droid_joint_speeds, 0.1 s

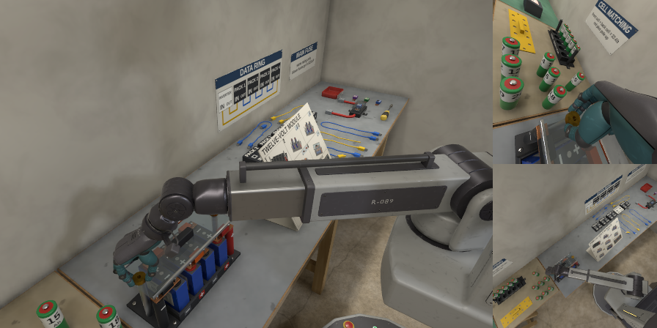R joints -39 90 126 3 -54 -5, 586 472 151, -1 0 -100, 73 68 -1, 21, tips 15 29 122, 24 64 122, 6 65 123, -8 28 66, -17 31 57. Torso joints 698. Base. Camera 128 723 762, 46 -69 -55, -83 -55 0

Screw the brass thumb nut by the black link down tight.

[-0.36, 0.00, 0.061, -1.57, -0.67, 2.81, 0.94, 0.000, 0.000, 0.000, 0.000, 0.000, 0.000, 0.000, 0.000, 0.000, 0.000, 0.000, 0.000, 0.000, 0.000, 0.000, 0.000, 0.000, 0.000, 0.00]
